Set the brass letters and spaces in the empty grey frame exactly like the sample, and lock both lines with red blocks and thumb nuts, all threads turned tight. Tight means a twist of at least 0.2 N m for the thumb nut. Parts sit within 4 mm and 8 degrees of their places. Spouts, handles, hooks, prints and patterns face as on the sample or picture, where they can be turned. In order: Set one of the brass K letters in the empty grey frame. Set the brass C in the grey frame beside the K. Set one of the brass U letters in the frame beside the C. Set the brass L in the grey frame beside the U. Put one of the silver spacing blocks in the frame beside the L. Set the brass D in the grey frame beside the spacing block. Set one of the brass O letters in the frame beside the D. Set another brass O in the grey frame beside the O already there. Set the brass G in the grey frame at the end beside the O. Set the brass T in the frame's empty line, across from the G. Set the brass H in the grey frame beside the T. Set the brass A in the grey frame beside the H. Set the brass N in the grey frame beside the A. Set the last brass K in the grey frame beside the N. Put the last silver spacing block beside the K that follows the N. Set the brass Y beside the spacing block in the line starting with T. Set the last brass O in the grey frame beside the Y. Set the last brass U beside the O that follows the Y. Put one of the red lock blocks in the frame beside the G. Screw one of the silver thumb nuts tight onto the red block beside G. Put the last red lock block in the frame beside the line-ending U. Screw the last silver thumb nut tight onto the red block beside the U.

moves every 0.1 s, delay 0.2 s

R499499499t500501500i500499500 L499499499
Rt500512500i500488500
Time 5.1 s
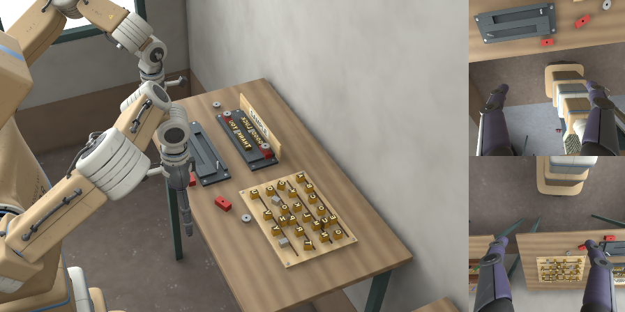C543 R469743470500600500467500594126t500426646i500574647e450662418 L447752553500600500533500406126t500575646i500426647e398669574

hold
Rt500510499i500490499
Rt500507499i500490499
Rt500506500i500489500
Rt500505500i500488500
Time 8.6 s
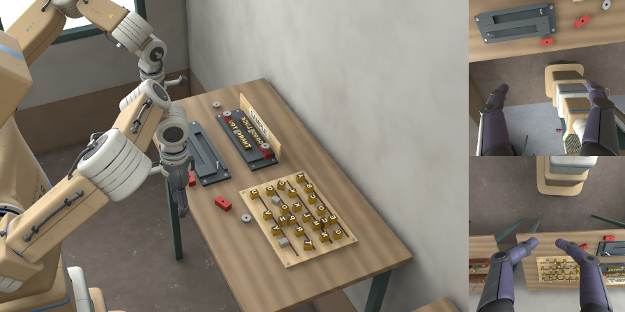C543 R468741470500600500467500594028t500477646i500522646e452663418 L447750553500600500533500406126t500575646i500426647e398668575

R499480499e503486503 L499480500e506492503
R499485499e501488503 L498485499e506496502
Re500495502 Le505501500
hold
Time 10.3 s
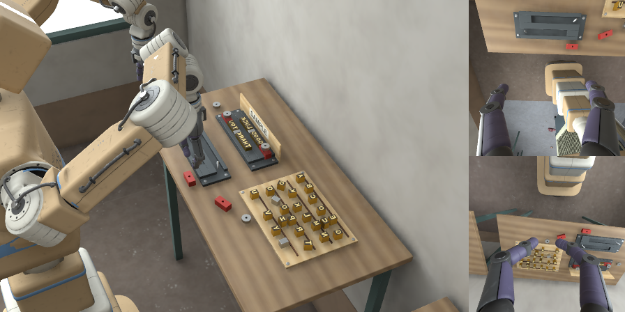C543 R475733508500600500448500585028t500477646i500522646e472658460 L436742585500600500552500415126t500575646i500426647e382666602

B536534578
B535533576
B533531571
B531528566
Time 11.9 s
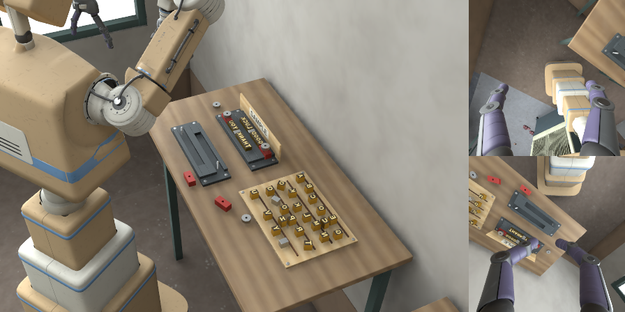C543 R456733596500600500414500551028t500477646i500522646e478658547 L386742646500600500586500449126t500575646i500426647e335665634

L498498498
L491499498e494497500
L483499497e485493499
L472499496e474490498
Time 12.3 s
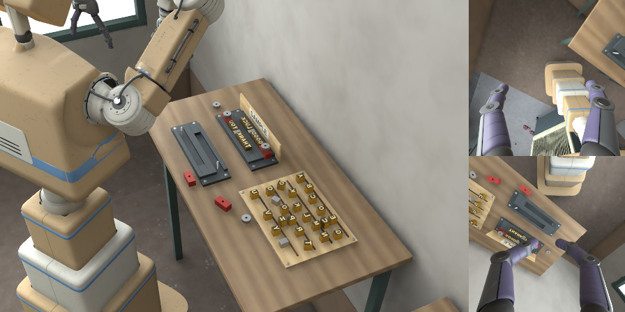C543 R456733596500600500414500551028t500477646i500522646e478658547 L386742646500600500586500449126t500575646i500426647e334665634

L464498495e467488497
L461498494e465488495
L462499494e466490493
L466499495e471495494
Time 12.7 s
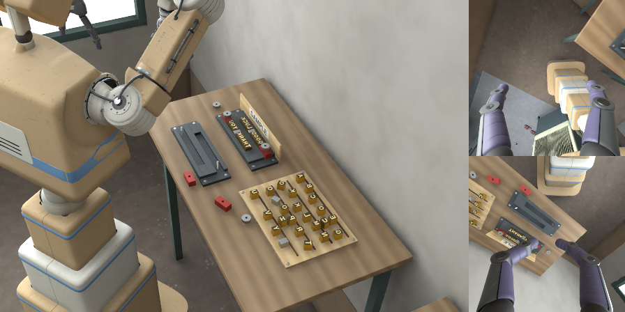C543 R456732596500600500414500551028t500477646i500522646e478658547 L373742644500600500586500449126t500575646i500426647e319660632

L474498496e478499497
L484498497
L491499497
L496499498
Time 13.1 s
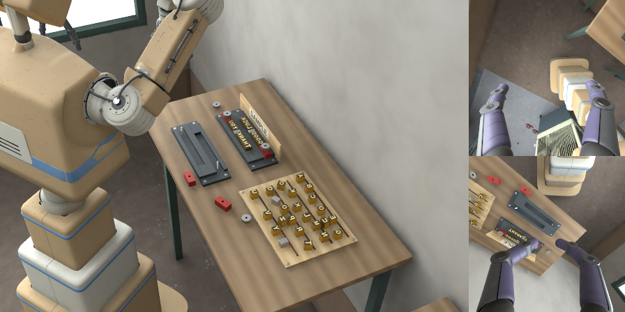C543 R456732596500600500414500551028t500477646i500522646e478658547 L360742643500600500586500449126t500575646i500426647e308659630

hold
hold
hold
hold
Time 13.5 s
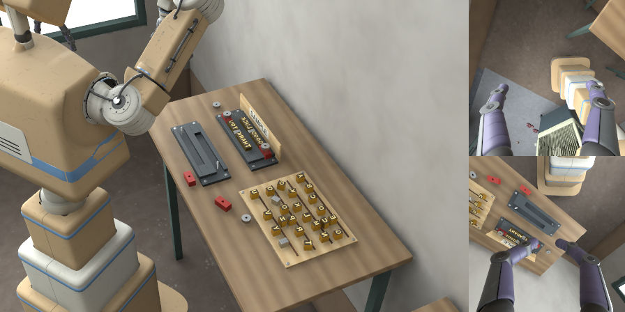C543 R456733596500600500414500551028t500477646i500522646e478658547 L359742643500600500586500449126t500575646i500426647e307659630

L501498498
L501497497
hold
L500498497
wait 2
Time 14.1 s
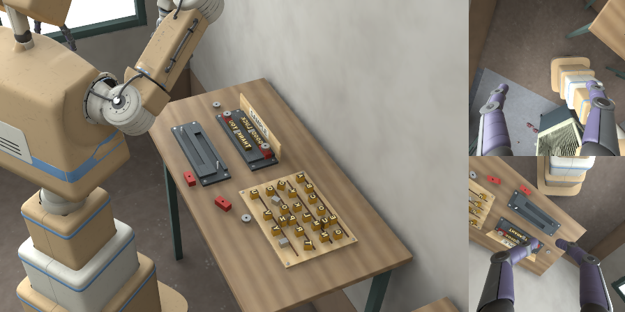C543 R456733596500600500414500551028t500477646i500522646e478658547 L359742642500600500586500449126t500575646i500426647e307659630

hold
R503500498500499500500
R512501499501497501500
R524502499502494501500
R538505498503491501500
R550509495504488501500e528514483
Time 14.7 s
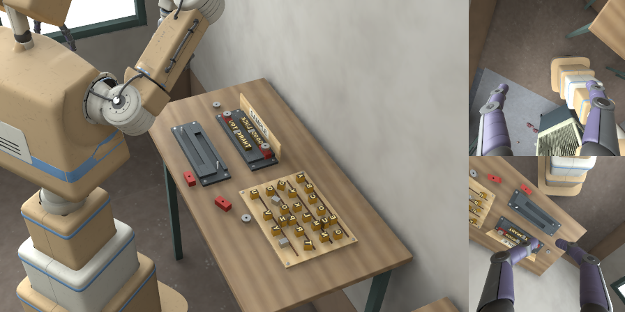C543 R460733596499600501413499549028t500477646i500522646e481659545 L359742642500600500586500449126t500575646i500426647e307659630

R561514489505486501500e534518477
R568519481504484500500e535520472
R574525471503483498500e535523467
R575530461502482497500e533525462
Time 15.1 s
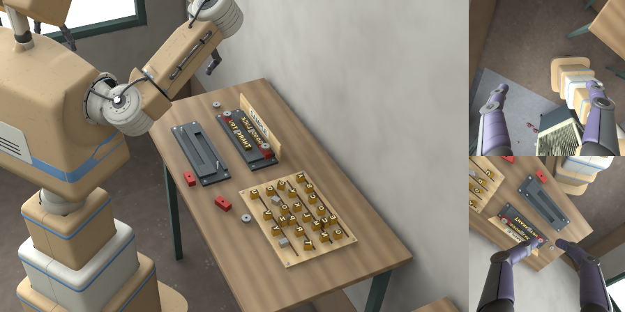C543 R482738594497600506405495532028t500477646i500522646e495665535 L359742642500600500586500449126t500575646i500426647e307659630

R574535451501481497500e530527458
R566537445500481496500e524526458
R557538439498482496500e519526459
R546535437497484497500
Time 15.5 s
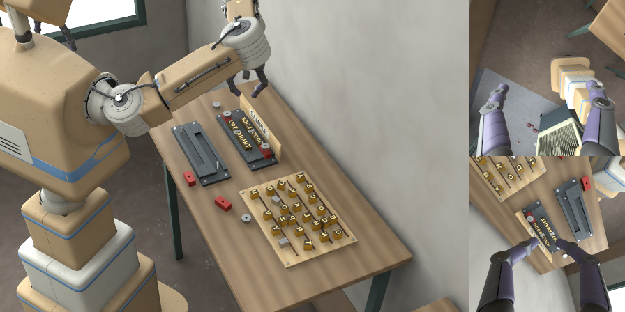C543 R514752577497600508400497505028t500477646i500522646e509676517 L359742642500600500586500449126t500575646i500426647e307659630

R535532441496486498500
R525526449496488498500
R517520459496491498500
R508512473498494499500
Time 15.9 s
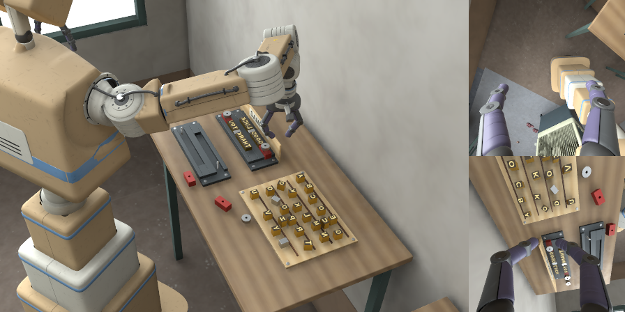C543 R534768552499600503402499482028t500477646i500522646e513685501 L359742642500600500586500449126t500575646i500426647e307659630

R502504488
hold
hold
hold
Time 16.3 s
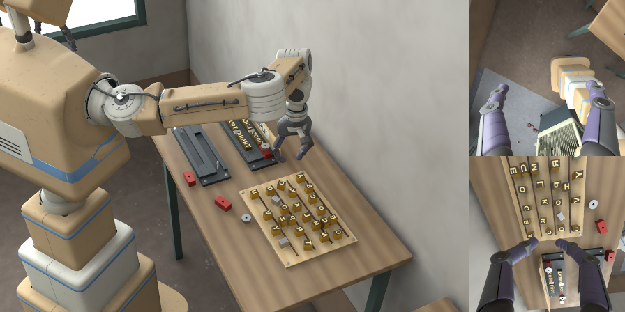C543 R538773542500600501403500475028t500477646i500522646e514687497 L359742642500600500586500449126t500575646i500426647e307659630

hold
hold
R498497501
hold
R498498500
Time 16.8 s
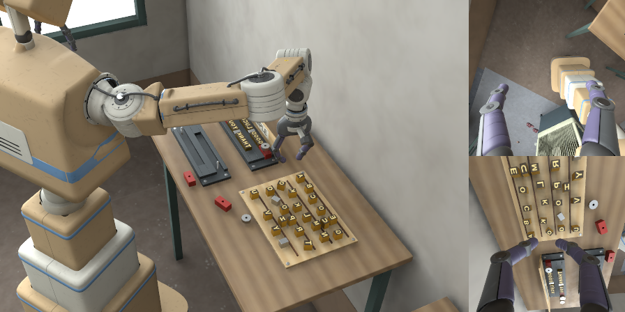C543 R538773542500600500403500475028t500477646i500522646e514687497 L359742642500600500586500449126t500575646i500426647e307659630

hold
hold
R499506499
R500516499
R502525498499500500500
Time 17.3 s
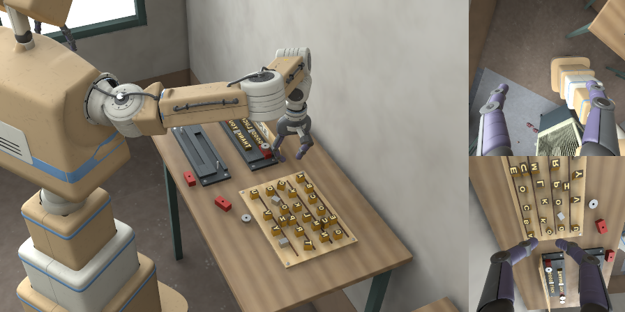C543 R538773543500600501403500475028t500477646i500522646e514687497 L359742642500600500586500449126t500575646i500426647e307659630

R503531498
R503535498
R503535498
R503530498
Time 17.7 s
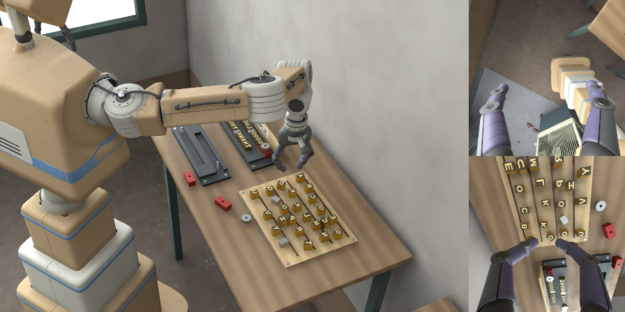C543 R539785542499600499403499475028t500477646i500522646e515693501 L359742642500600500586500449126t500575646i500426647e307659630

R502523498
R500514498
R499508499
hold
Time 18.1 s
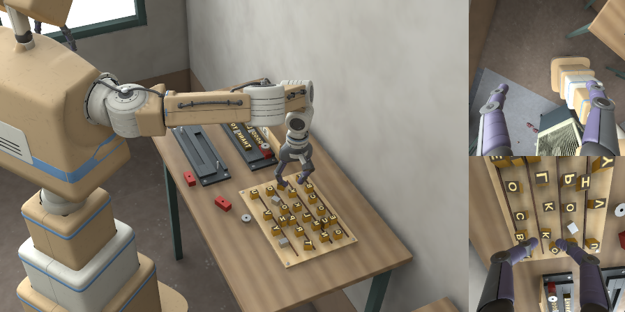C543 R541798541499600499403499475028t500477646i500522646e515699503 L359742642500600500586500449126t500575646i500426647e307659630

hold
hold
hold
hold
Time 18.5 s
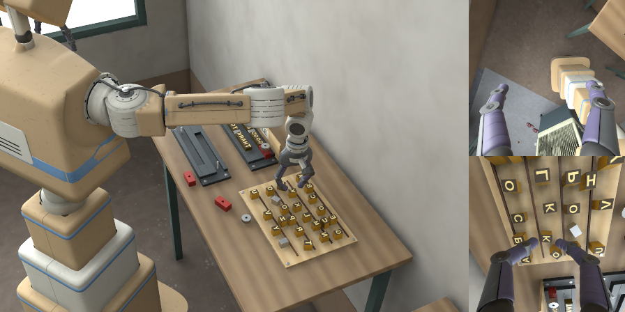C543 R541799542500600500403500475028t500477646i500522646e515699504 L359742642500600500586500449126t500575646i500426647e307659630

hold
R499505500500501499500
R499510500500502499500
R499510500
R499506500
R499502499
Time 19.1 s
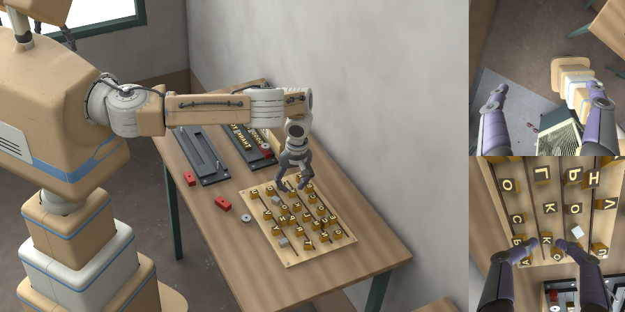C543 R541802542500600499403500477028t500477646i500522646e514701505 L359742642500600500586500449126t500575646i500426647e307659630

hold
R498498499
hold
Rt500505500i500496500
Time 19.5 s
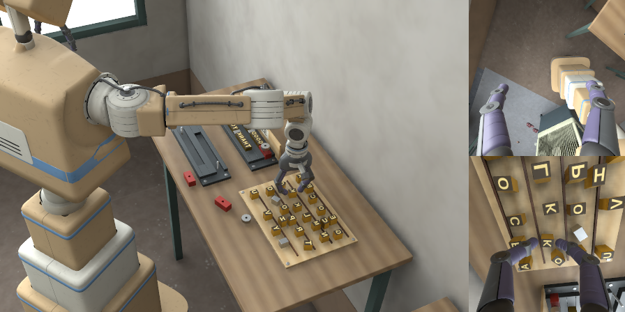C543 R541804542500600500403500477028t500477646i500522646e514702505 L359742642500600500586500449126t500575646i500426647e307659630

hold
Rt500505500i500496500
Rt500502500i500499500
Rt500506498i500492498
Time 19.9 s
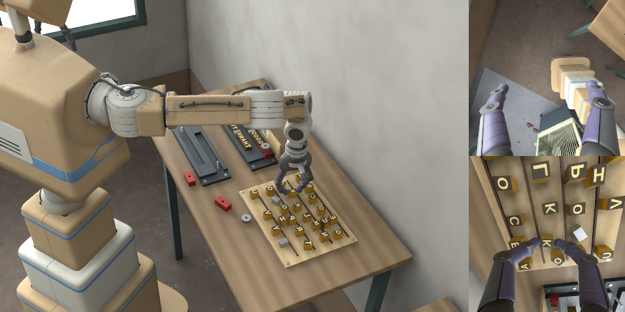C543 R541804542500600500403500477020t500482646i500519646e514702505 L359742642500600500586500449126t500575646i500426647e307659630

Rt500511496i500484494
R499497500t500514494i500480491
R499489500t500512495i500481492
R497480501t500513495
R488477508500499500500
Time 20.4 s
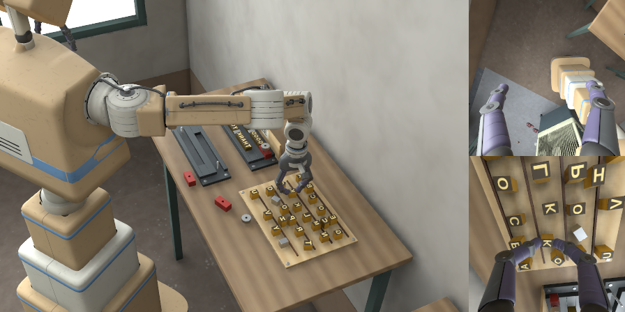C543 R541803542500600499403500477017t500484646i500517646e514701505 L359742642500600500586500449126t500575646i500426647e307659630

R478479519500498500500
R468486529500498500500
R461492535500497500500
R457496537500497500500e496498531 Le502500500
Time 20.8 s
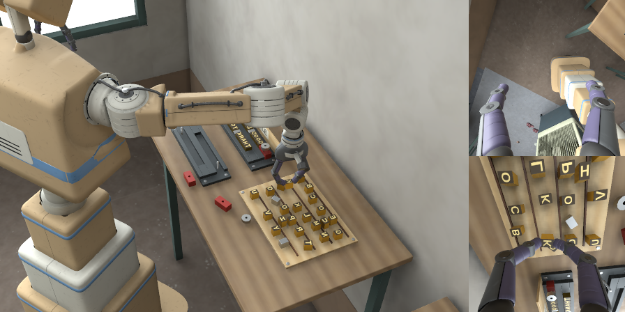C543 R535795547501600500403501475017t500484646i500517646e514697506 L359742642500600500586500449126t500575646i500426647e307659630

R457498538500497501500e494498535
R458498537500497501500
R458499537500497500500
R458499538500497500500
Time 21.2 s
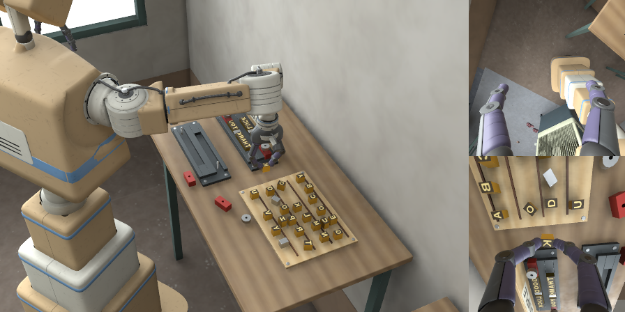C543 R517794563500600500404500471017t500484646i500517646e512697518 L359742642500600500586500449126t500575646i500426647e307659630

R458499537500496501500
R458498537501496501500t500512495i500482493
R459498536501497500500
R459499536500497500500
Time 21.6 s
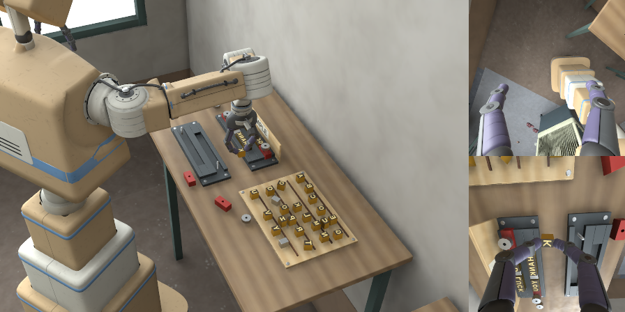C543 R499795579500600499406500466017t500484646i500517646e505698535 L359742642500600500586500449126t500575646i500426647e307659630

R460499536500497500500e469503542
R462501534501497500500e468503537
R465503531501497500500e467505532
R472506524
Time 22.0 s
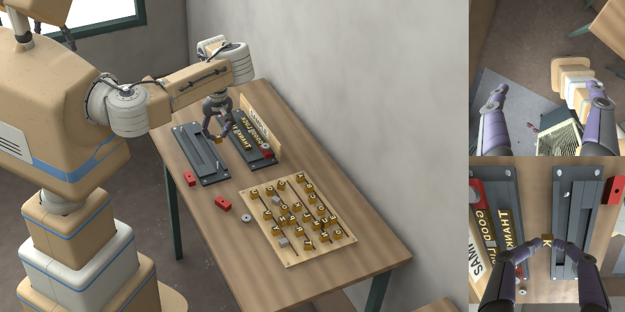C543 R482795595500600499408500462017t500484646i500517646e492700551 L359742642500600500586500449126t500575646i500426647e307659630

R479508517501499500500
R488507510501499500500
R495505504
hold
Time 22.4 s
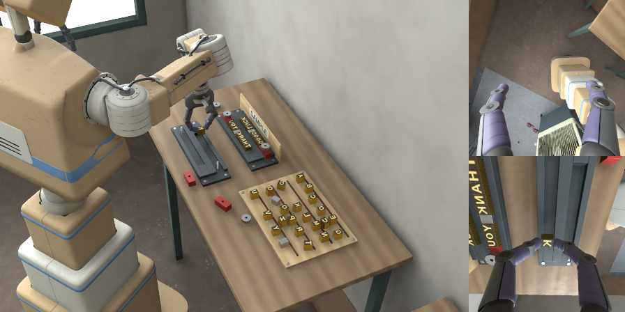C543 R470798605500600500409500460017t500484646i500517646e482703559 L359742642500600500586500449126t500575646i500426647e307659630

hold
hold
hold
R500499498
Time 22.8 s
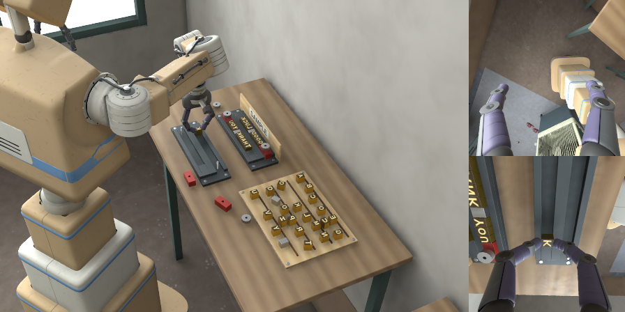C543 R470799606500600500409500459017t500484646i500517646e482704559 L359742642500600500586500449126t500575646i500426647e307659630

R502499497
hold
hold
hold
hold
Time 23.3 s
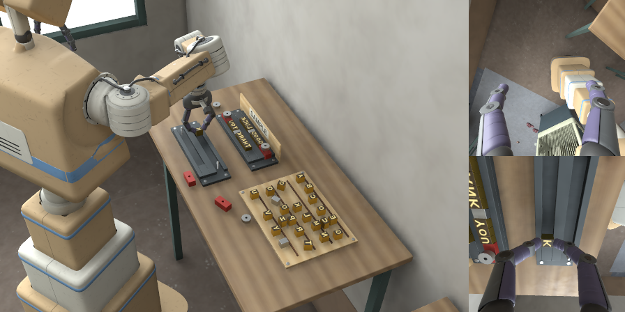C543 R470799605500600500409500459017t500484646i500517646e482704559 L359742642500600500586500449126t500575646i500426647e307659630

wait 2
R499501500500499500500
R498503502
R498504501
R499503499
R499502498
R500500499
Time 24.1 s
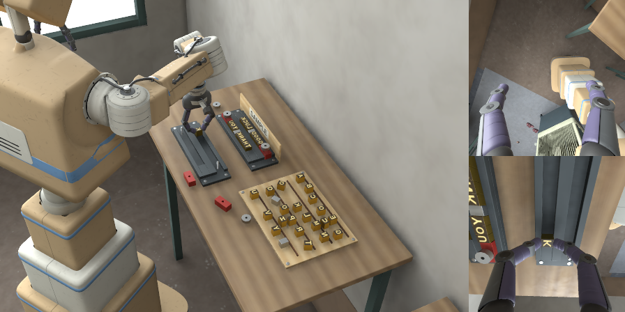C543 R470801606500600500409500458017t500484646i500517646e480705560 L359742642500600500586500449126t500575646i500426647e307659630

hold
R500498498
hold
hold
